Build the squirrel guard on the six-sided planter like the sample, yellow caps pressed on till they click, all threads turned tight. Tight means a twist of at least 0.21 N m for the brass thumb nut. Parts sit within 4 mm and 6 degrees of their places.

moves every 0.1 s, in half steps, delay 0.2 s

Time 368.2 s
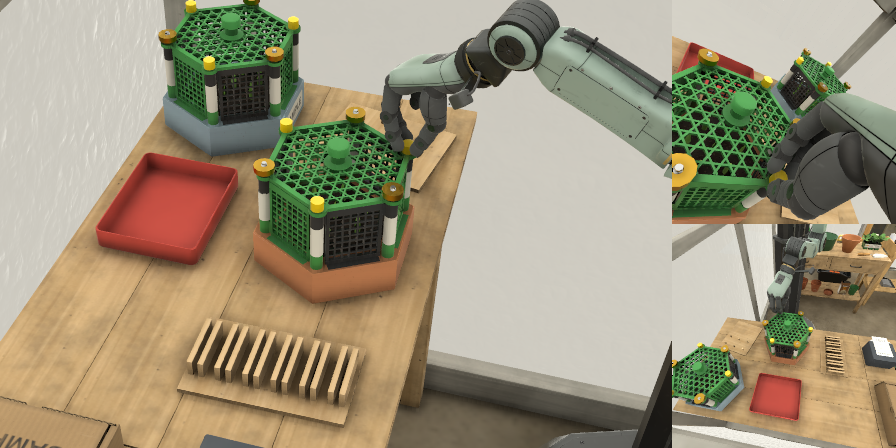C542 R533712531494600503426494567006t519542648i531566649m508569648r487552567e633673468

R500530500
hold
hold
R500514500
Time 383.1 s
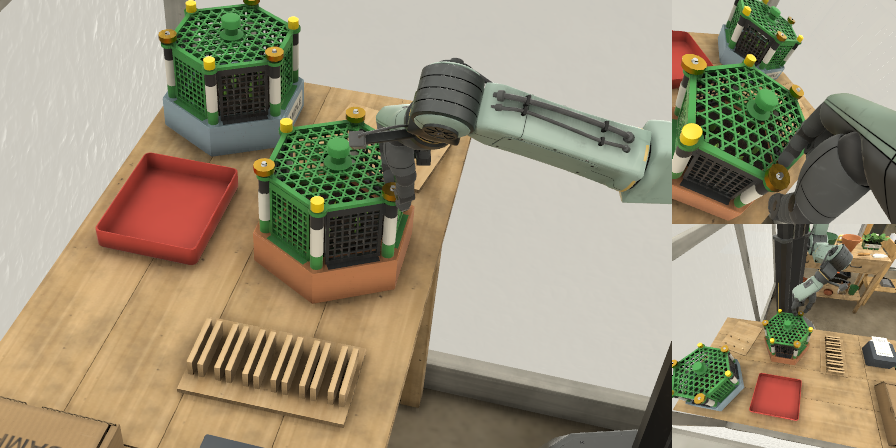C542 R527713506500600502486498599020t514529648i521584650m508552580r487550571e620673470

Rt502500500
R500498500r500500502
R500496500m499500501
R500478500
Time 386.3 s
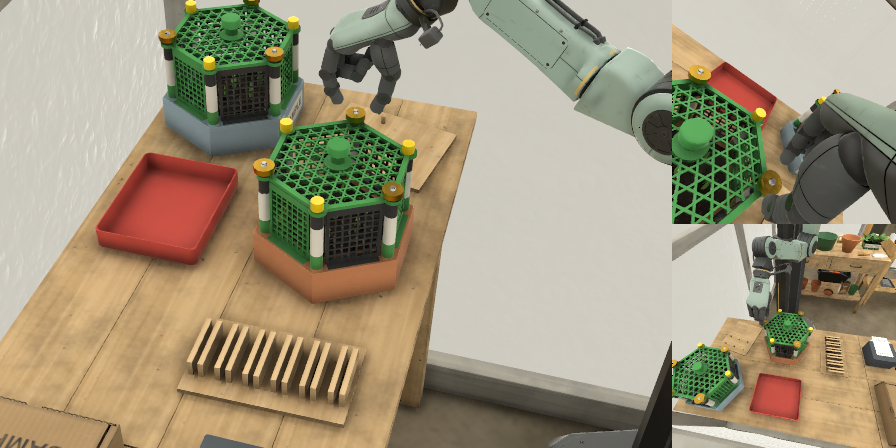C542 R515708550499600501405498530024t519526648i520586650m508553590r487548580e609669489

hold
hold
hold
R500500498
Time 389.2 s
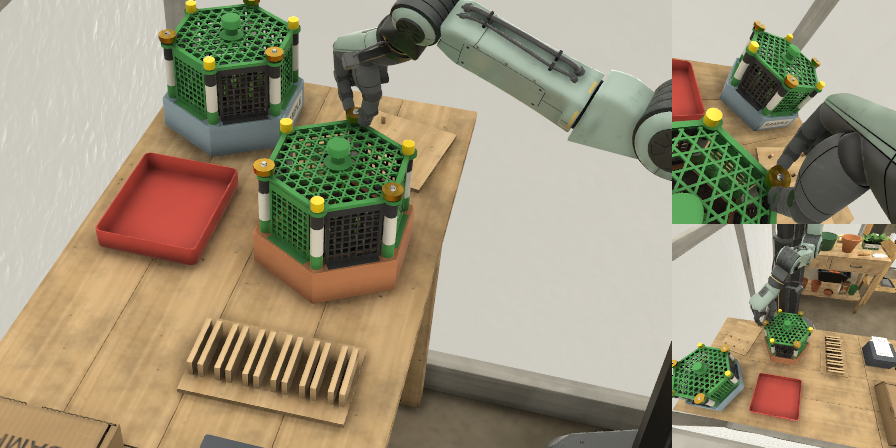C542 R515713550499600501461498592009t516536648i521577649m508553577r487550569e607670482

R500500498500568500500
R500498498500564498500
R500498498498554498500
R500500498498540498500t512521493
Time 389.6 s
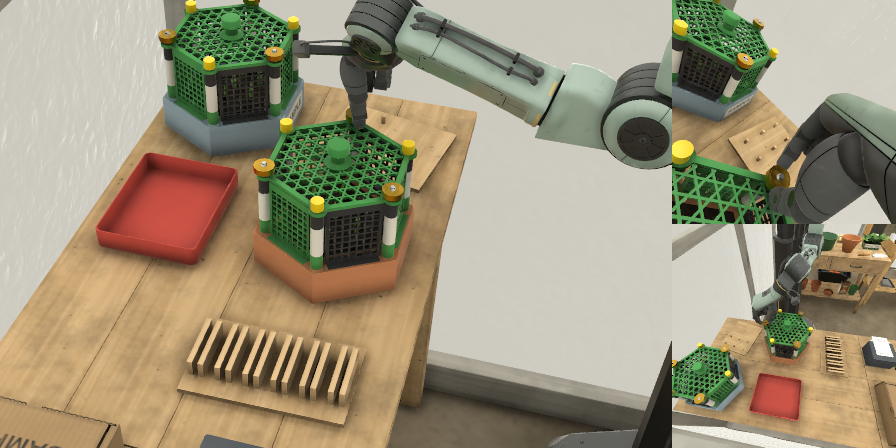C542 R515712550499600502510498599010t515536648i521577649m508554576r487551568e597667484

R502500498500526498500
R502498498500514500500
Rt514522493i502480493
hold
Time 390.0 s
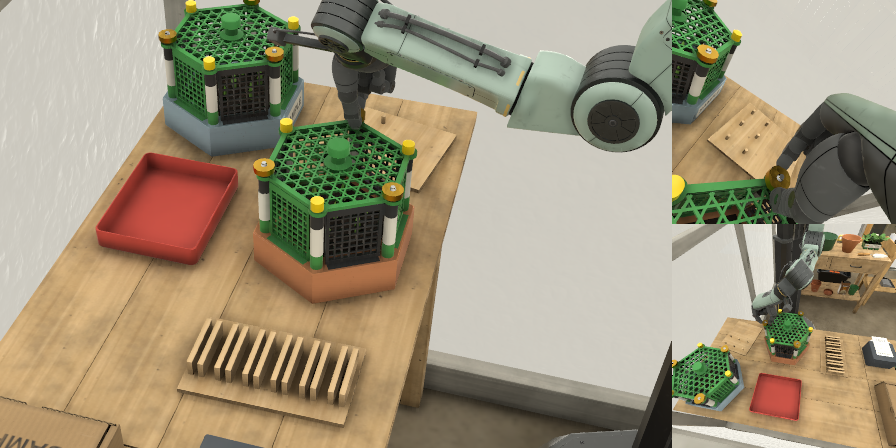C542 R515712550500600502535498594010t514536647i522577649m508554576r487551568e588662486

hold
R498500500500500500500
hold
hold
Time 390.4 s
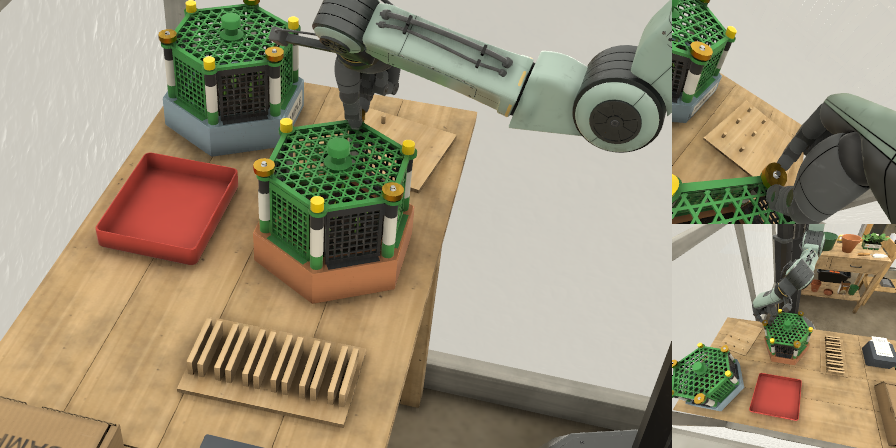C542 R516712549501600502537498593009t519537647i521576649m508554576r487551568e588662486

hold
R492500503t507517495i502484495
R488498504498498500500t503507498i501493498
R490498504498490500500t500499500i500501500
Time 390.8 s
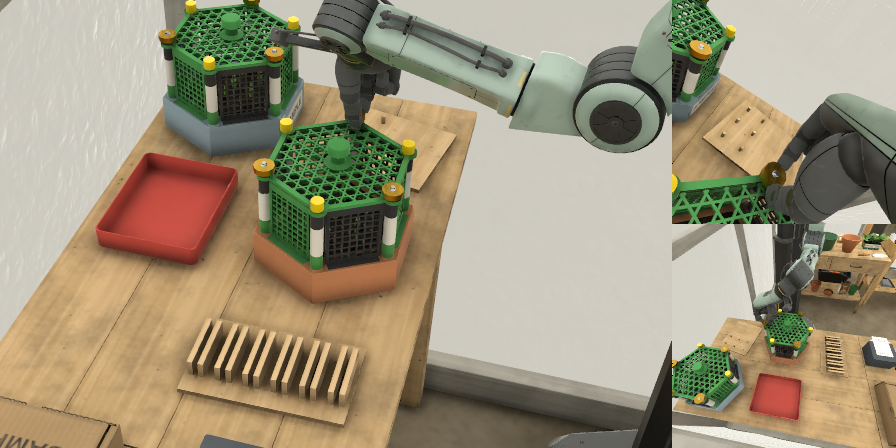C542 R516713549501600502537498593008t519537647i521576649m508554576r487551568e588663486

R490498502500480502500
R492496501500476502500
R496496499500474502500t501500500i500499500
R498498498500482500500t501498500i500500499
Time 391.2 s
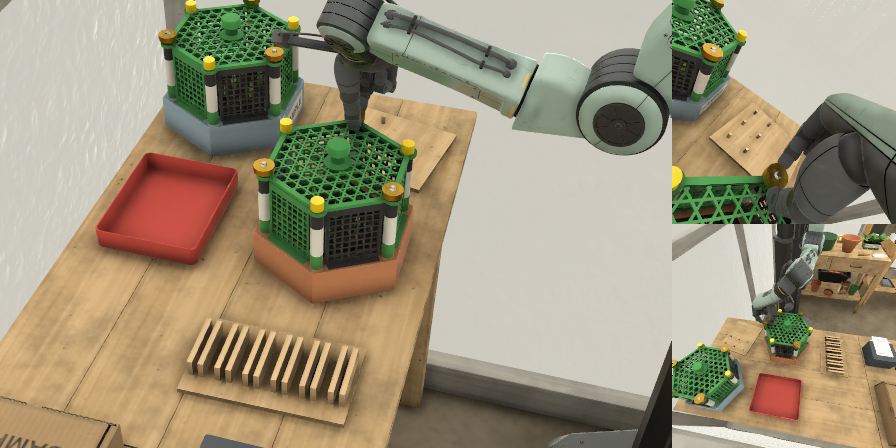C542 R515712549501600502528498596012t518535648i520579649m508554576r487551568e589663486

R500500500500494500500t501493500i500504499m500499503r500499502
Ri500505500m500499507r500499506
Rt500495501i499506501m500500507r500497508
Rt500497501i499502501m500500507r500498508
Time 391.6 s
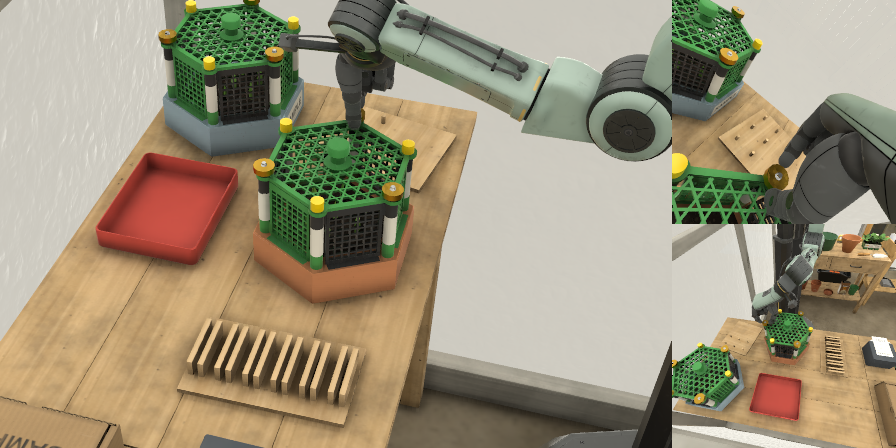C542 R515712549501600502518498598018t519531648i520582649m508553577r487551569e592665485

Rm500500507r500499506
Ri500499500m500499505
Rm500500503r500500502
Rm500500502
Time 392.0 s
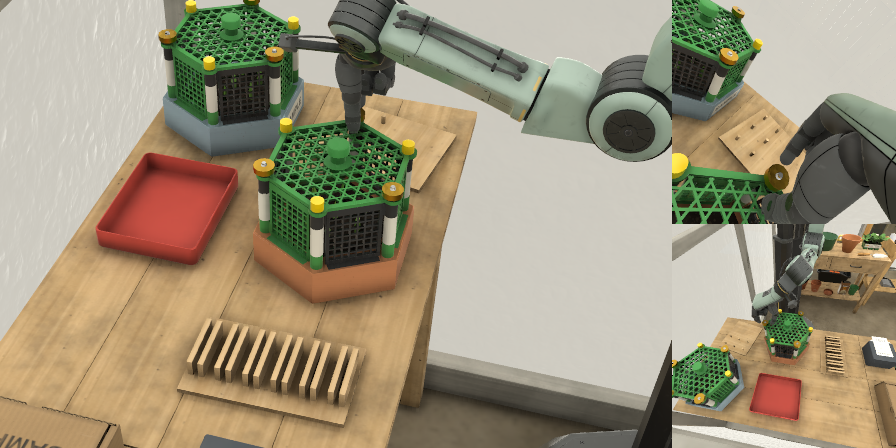C542 R515712549500600502518498598024t519526649i519586650m508553587r487548578e592665485

hold
R502498502
hold
R500500500t500504500i500497500
R498502500500502500500t501507500i501493500
R498502500t500510500i501490500
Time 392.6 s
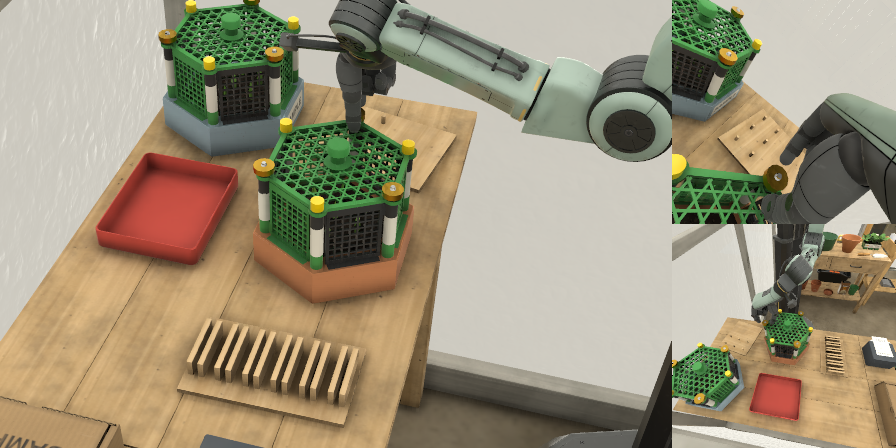C542 R515712549500600502518498598024t519526649i520586650m508552589r487548580e593665485

Rt500507500
Rt500505499i500494499m500500499r500500499
Rt501513496i502487496m500500496r500500497
R500500500500508500500t503522493i504478493r500500496
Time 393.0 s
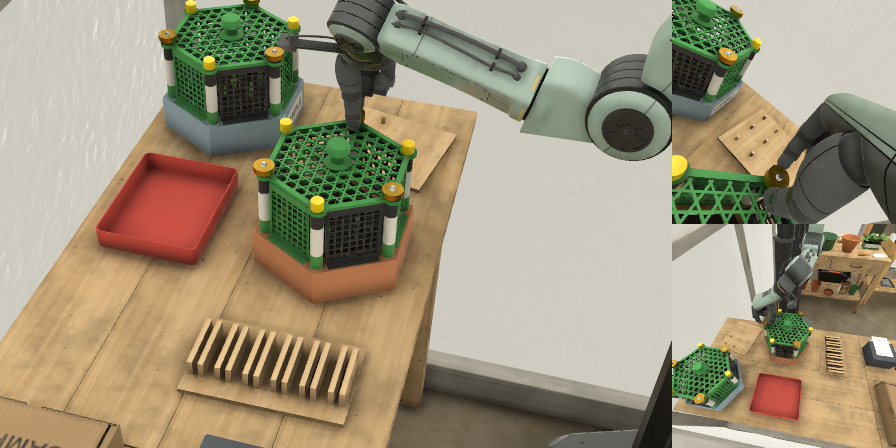C542 R515712550500600502519498598013t519534649i520579650m508552590r487548580e592665485

R500500500500522500500i504478492m500500496
R500500500500538500500t503524492i504477492m500500496r500500497
R500500500500554500500i503477492m500500496r500500497
R498500500500560500500m500500496r500500497
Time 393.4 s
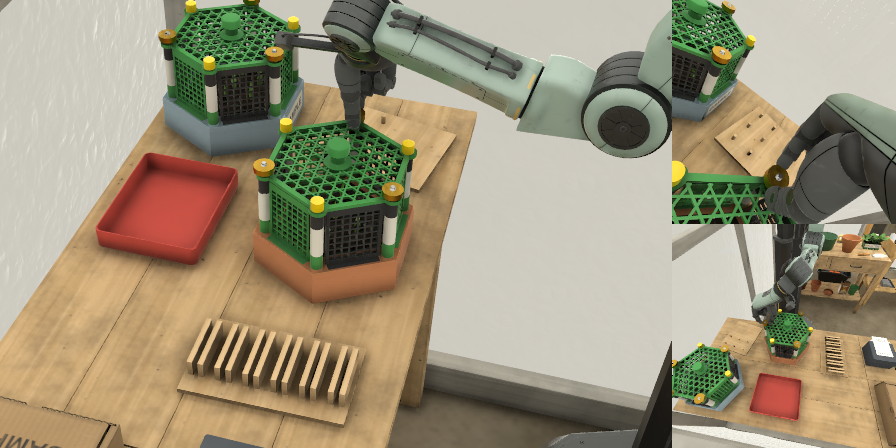C542 R515712550500600502527498596010t518535648i521577650m508552585r487548576e590664486

R498500500500556500500t508523493m500500496r500501497
R498498500500546500500t510523493m500500496r500501497
R498498502498532498500
R496498503498518500500t512523493i503479493m500501497r500501497
